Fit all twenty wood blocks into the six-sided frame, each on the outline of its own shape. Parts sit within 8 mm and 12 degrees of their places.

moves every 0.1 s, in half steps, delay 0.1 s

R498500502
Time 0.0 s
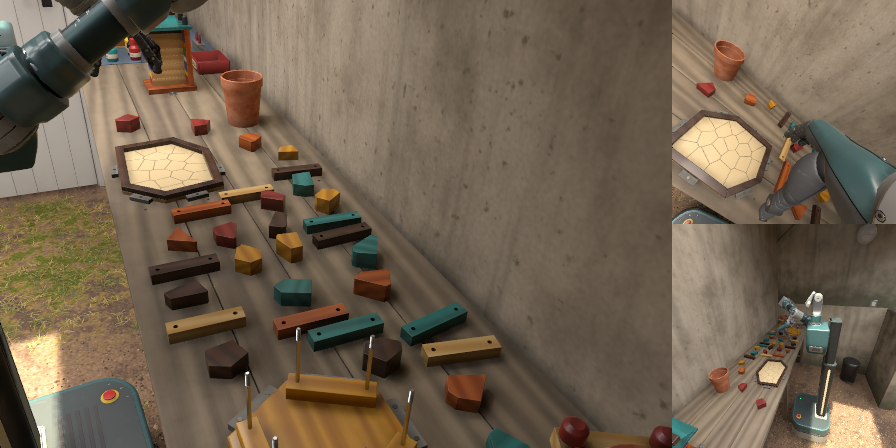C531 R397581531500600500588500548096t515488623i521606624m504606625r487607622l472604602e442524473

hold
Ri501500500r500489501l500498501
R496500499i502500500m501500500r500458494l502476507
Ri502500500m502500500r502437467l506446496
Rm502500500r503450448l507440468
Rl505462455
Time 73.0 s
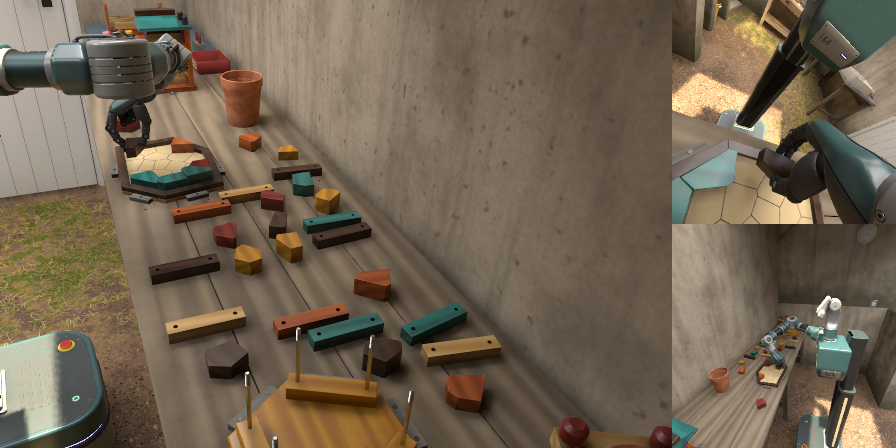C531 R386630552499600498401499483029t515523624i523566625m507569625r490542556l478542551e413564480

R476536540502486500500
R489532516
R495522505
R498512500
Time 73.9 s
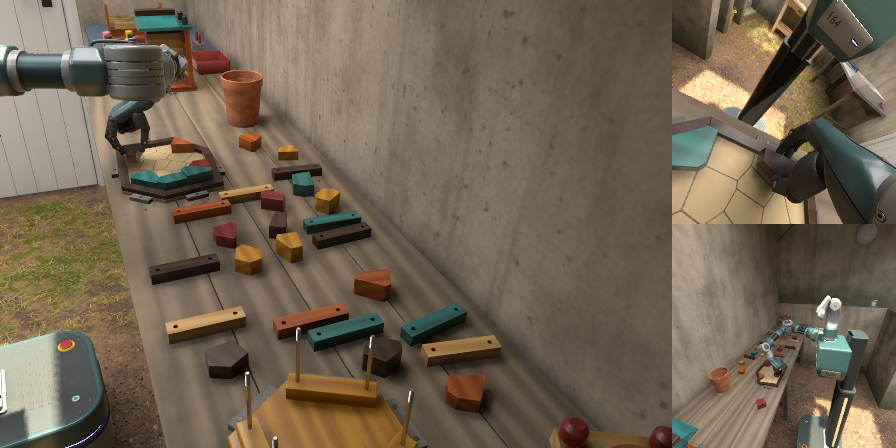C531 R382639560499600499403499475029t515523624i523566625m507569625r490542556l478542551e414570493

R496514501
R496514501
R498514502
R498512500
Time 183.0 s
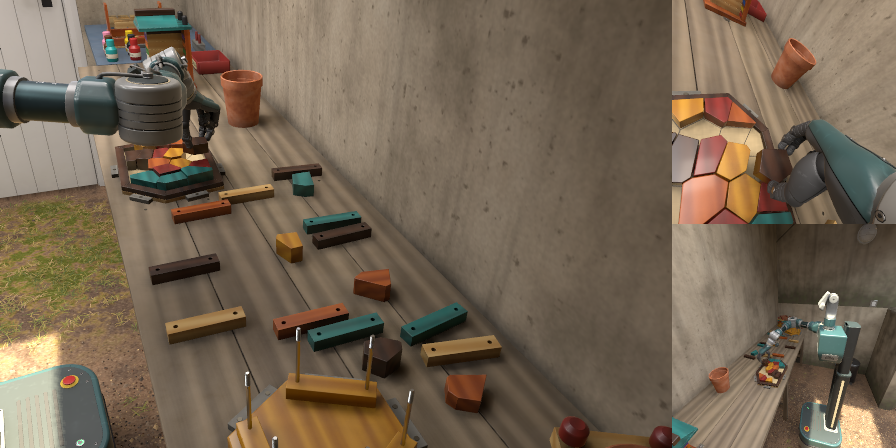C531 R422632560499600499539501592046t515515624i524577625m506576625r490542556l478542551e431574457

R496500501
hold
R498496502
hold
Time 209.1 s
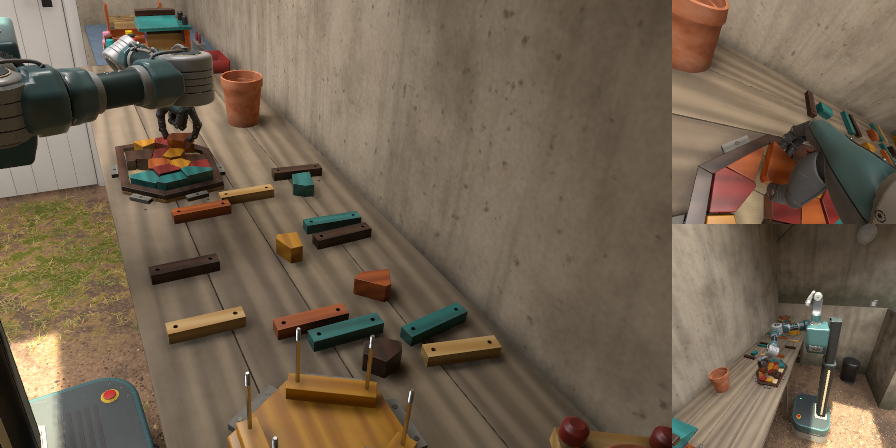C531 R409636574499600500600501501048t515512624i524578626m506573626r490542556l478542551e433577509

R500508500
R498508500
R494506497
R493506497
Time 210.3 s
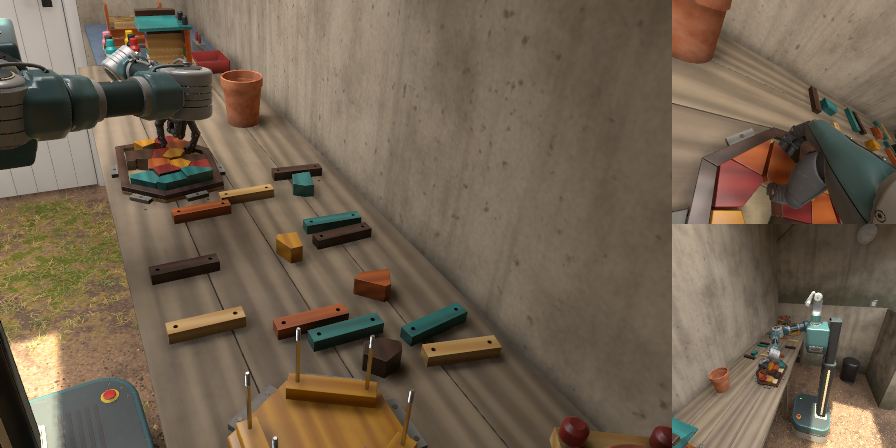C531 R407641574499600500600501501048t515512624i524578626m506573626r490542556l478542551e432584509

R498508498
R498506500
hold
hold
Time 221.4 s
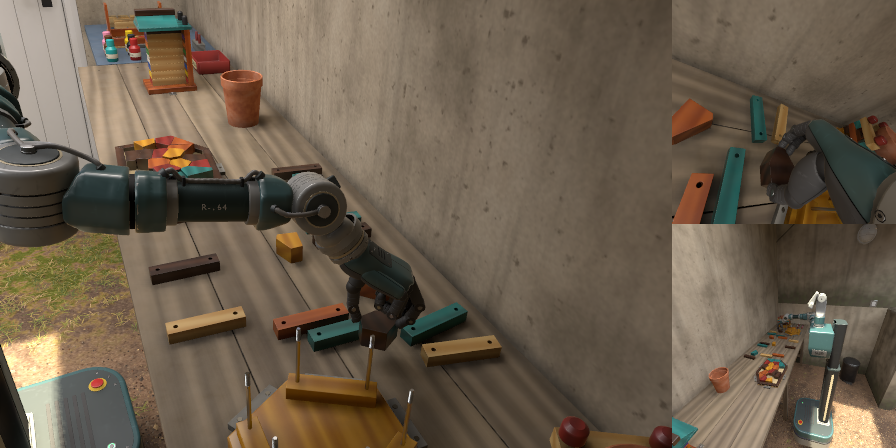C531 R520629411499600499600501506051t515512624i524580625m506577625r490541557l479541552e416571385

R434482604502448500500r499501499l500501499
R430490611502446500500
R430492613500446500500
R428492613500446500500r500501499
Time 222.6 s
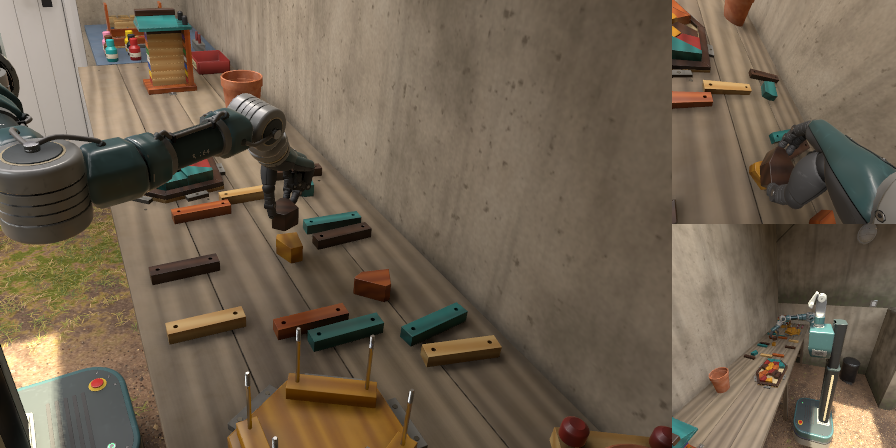C531 R476623479499600499533501594051t515512624i524580625m506577625r490543556l478542551e424572392

R417498605500446500500
R415498604502446500500
R416500602500448502500
R414500600500448502500
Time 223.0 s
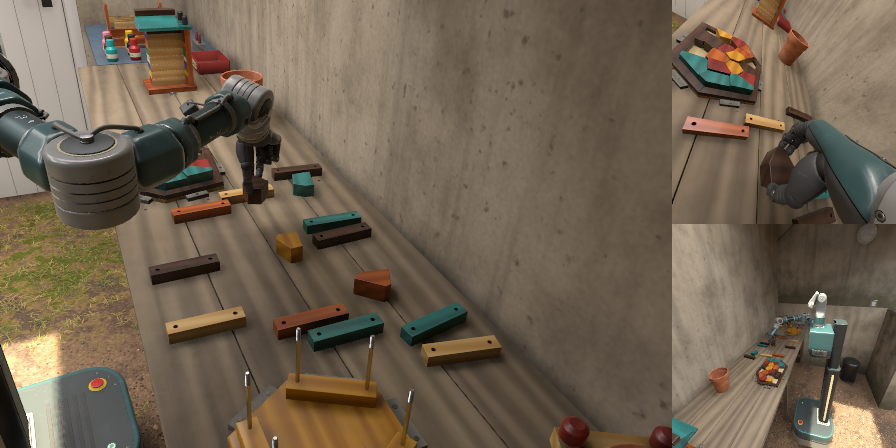C531 R459623501500600499495501600051t515512624i524580625m506577625r490543556l478542551e435574404

R412502599500446500500
R410502599502446500500
R411502597502448500500
R409504597500448500500
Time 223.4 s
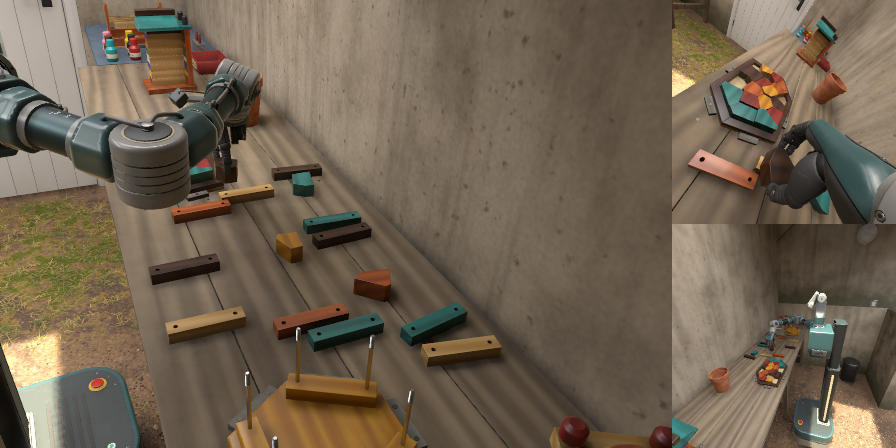C531 R441624522500600499457501590051t515512624i524580625m506577625r490543556l478542551e446577425

R407506596500448500500
R405506594500446500500
R405506592500446500500e516436633
R405506592500448500500e504434639
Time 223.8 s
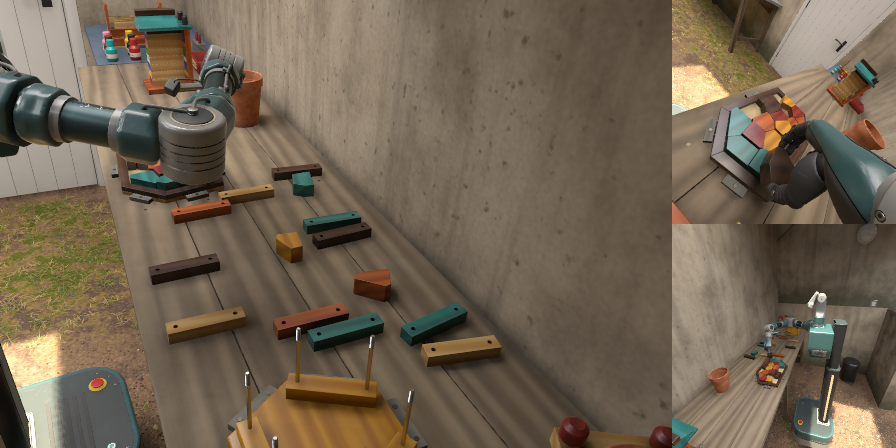C531 R425625539500600499429501570051t515512624i524580625m506577625r490543556l478542551e450580445

R409504593500450498500e488478640
R406508590502448502500e474520640
R410506587502448500500e460520639
R421510573500452500500e455516618
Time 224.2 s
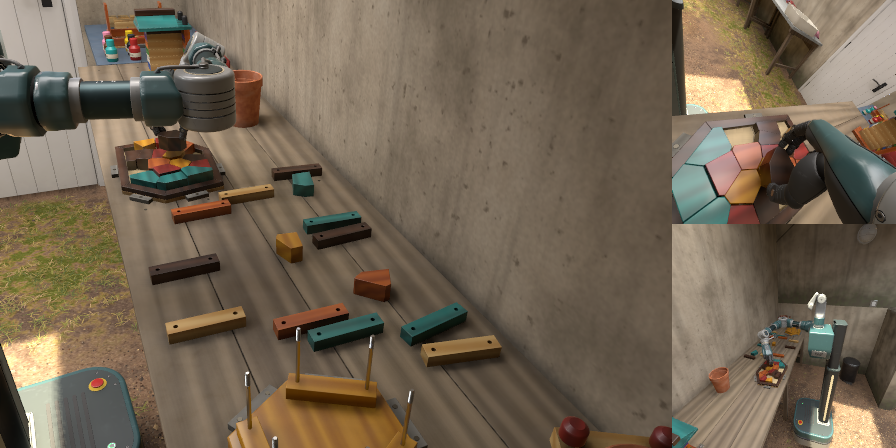C531 R403626561499600499406500533051t515512624i524580625m506577625r490543556l478542551e446574483

R437512555500460500500
R463510534500474500500
R481506517502486500500
hold
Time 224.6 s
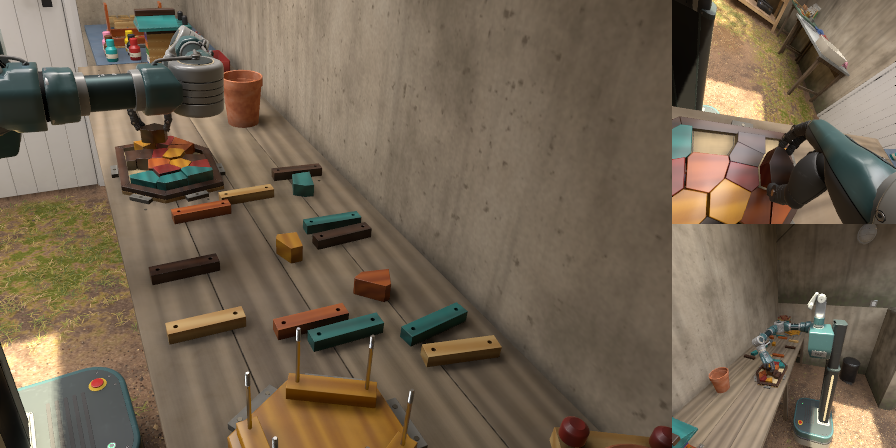C531 R392629572500600498400500508051t515512624i524580625m506577625r490543556l478542551e439577497

hold
hold
R498500500
hold
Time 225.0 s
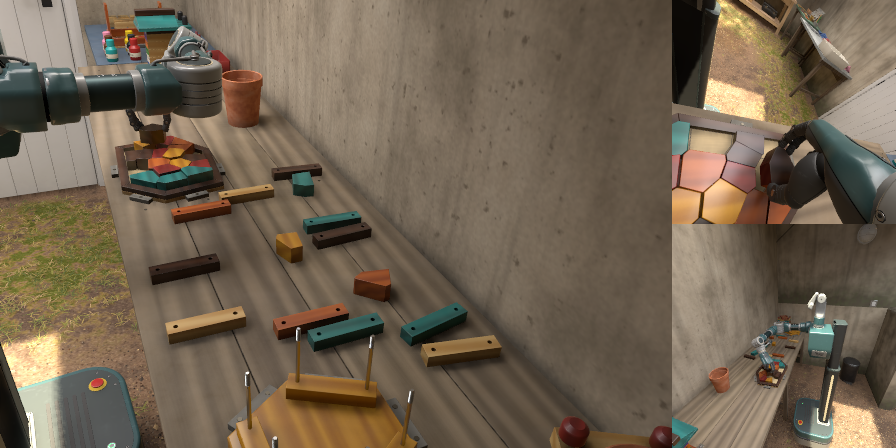C531 R392629572500600499400500508051t515512624i524580625m506577625r490543556l478542551e439577497

hold
R498500498
hold
hold
R498500500
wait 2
R498502500
R498504500
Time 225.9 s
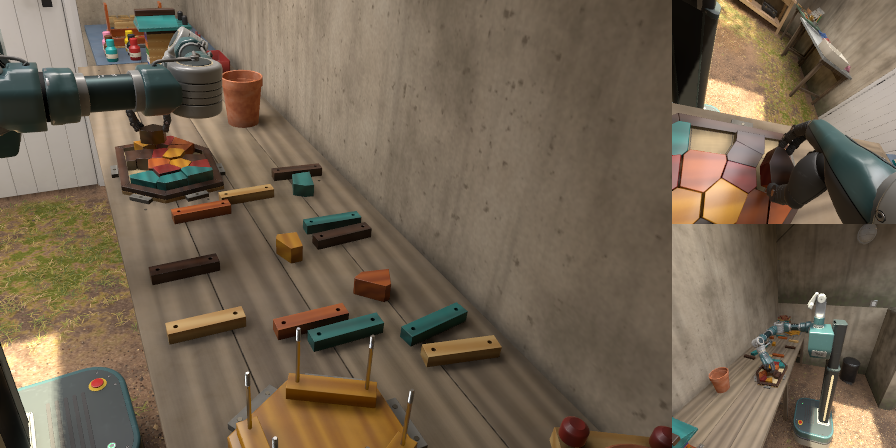C531 R392629572500600499400500508051t515512624i524580625m506577625r490543556l478542551e439577497

R498506500
R496508499
R496510499
R498510500
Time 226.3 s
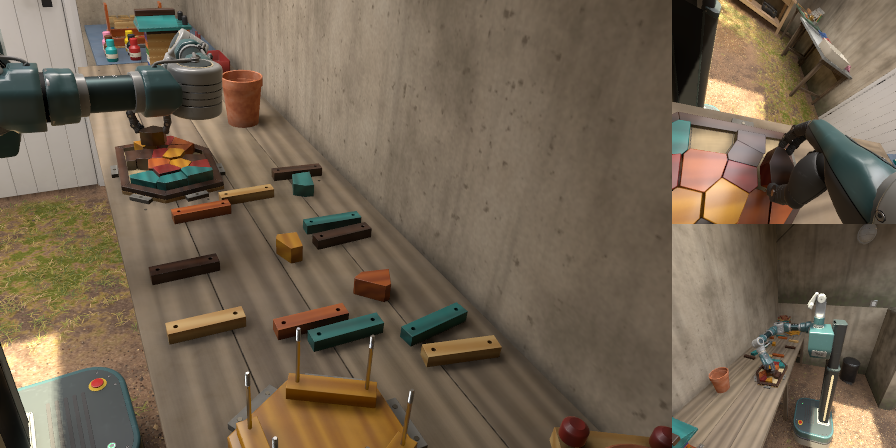C531 R392631572499600499400500508051t515512624i524580625m506577625r490543556l478542551e439578497

R498508500t502511500i500495500
R498508500
R498508500
R498510500
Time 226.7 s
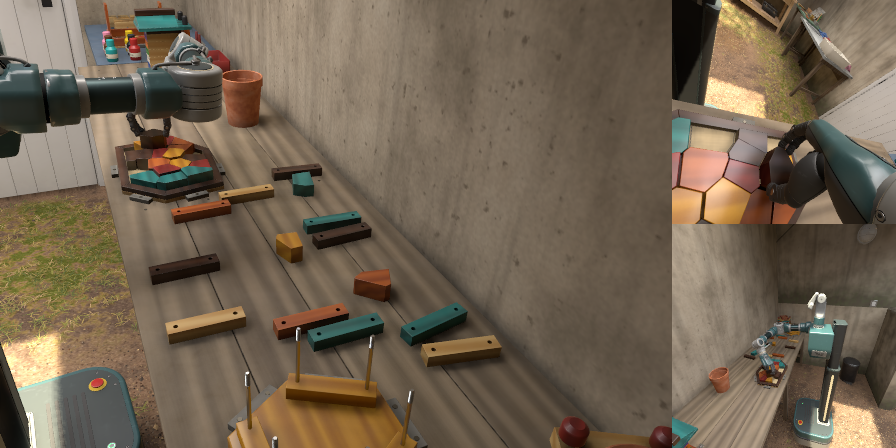C531 R392633572500600499400500507051t516512625i524580626m506576625r490543556l478542551e439579497

R498510500
R498508500t500510499
R498506500
R498506500
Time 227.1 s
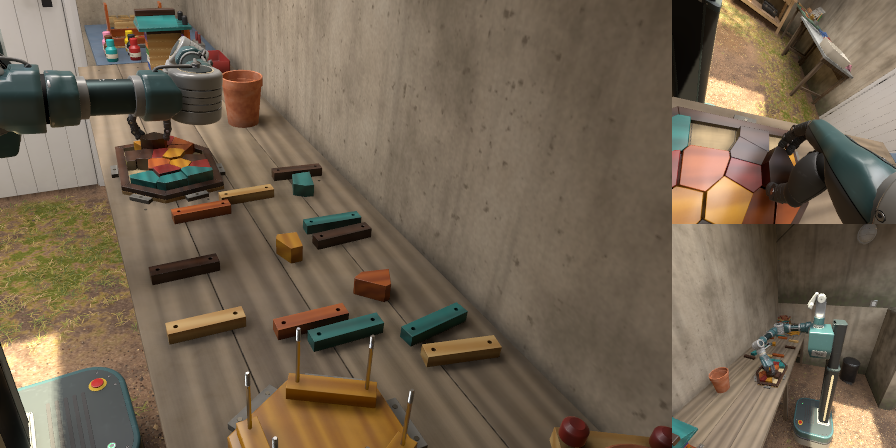C531 R392635572499600499400500508051t516512625i524580626m506576625r490543556l478542551e439580497

R498508500
R498508500
R498508500
R498508500
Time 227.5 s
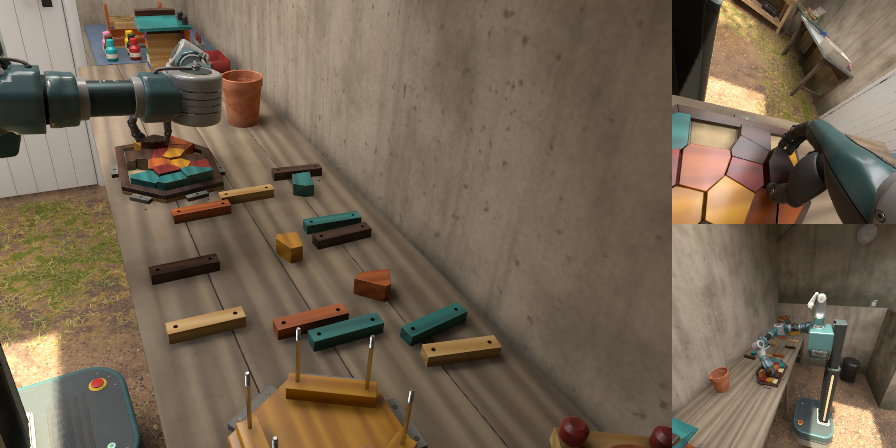C531 R392637572499600499400500508051t516512625i524580626m506576625r490543556l478542551e439582497

R498510498
R498510498e500498498
R498508500
R498504500
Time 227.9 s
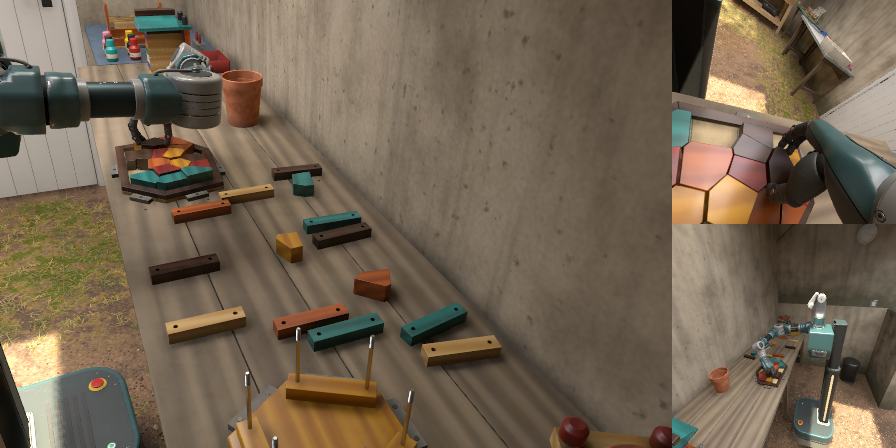C531 R392639572499600499400500507051t515512625i524580626m506576625r490543556l478542551e439581497

R498504500
R498502500500502498500
hold
hold
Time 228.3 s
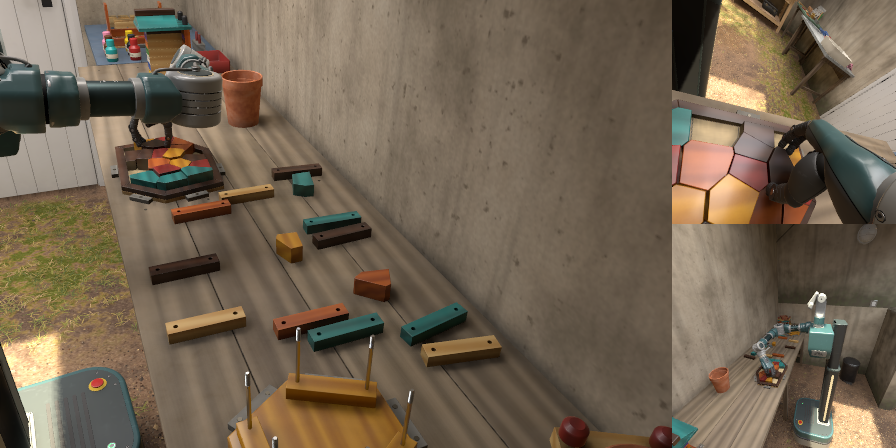C531 R392639572500600499400500508051t515512625i524580626m506576625r490543556l478542551e439582497

R498498500500498500500t499508499i499496499m500496499
Rt500503500i500499500m500499500
R498500500500498500500t500499500i500501500m500501500
R498500500i500502500m500501500
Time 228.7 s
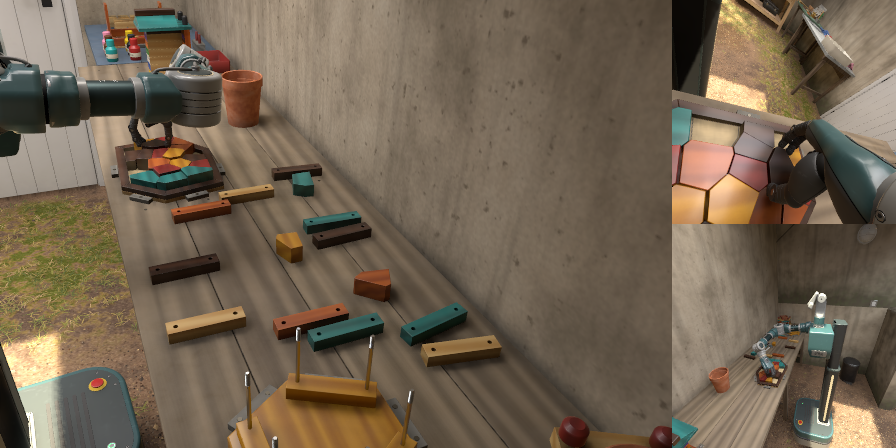C531 R392639572500600499400500507052t515511625i524580625m506577625r490543556l478542551e439582497

R498498500t500498500i500502500m500502500
R498494500t500498500i500503500m500503500
R498486500t500495500i500505500m500507500r500499501l500499501
R500478498500502500500t500490500i500510500m500513500r500497503
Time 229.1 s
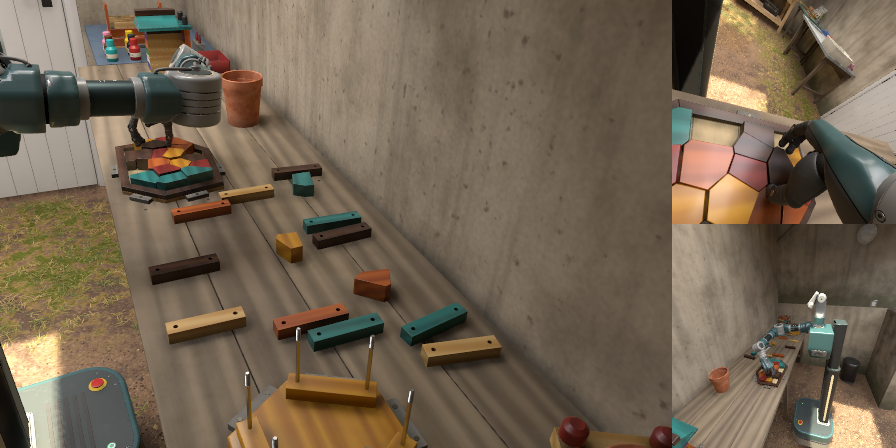C531 R392639572500600499400500507058t515509625i524583626m506580625r490543556l478542551e439581497

R509470496500506500500t500486500i499514500m500517500r500498506l501498505
R522464492500512500500t500490500l500499503
R548472483500520500500r500500503l501499506
R578484474500528500500r500500502e530490438
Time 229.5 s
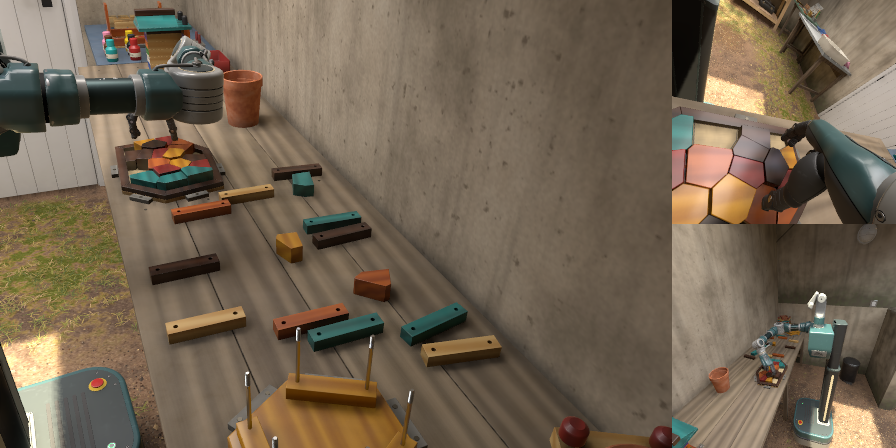C531 R396632571500600499401500513087t515495625i524598626m506597625r490540561l478540555e442578492

R604490465500536500500r500500502l501499504e534486425
R620492459500538500500r500500502
R628494457500540500500r500500502
R630492457500540500500r500500502
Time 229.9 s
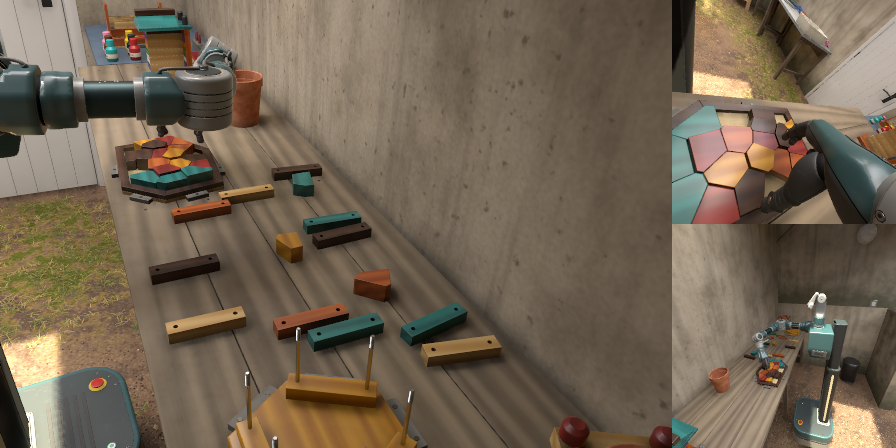C531 R419630563500600499408500538088t515495625i523598626m506598625r490540564l479539559e448577475

R628496459500540500500e514492436
R626498459500538500500
R626502459498538498500
R626504459498540498500
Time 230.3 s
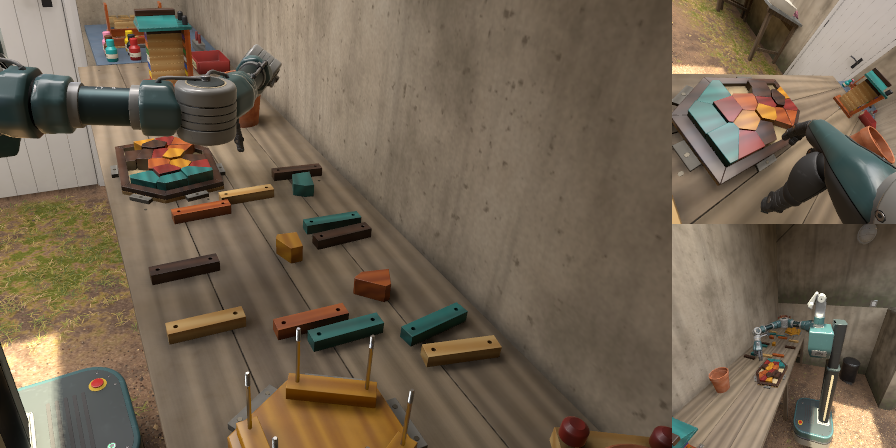C531 R446630554499600499422500563088t515495625i523598626m506598625r490540566l479539560e451576462

R628506459500540498500e503502472
R626508459500538500500e500500480
R615508463500538500500
R598510467498534498500
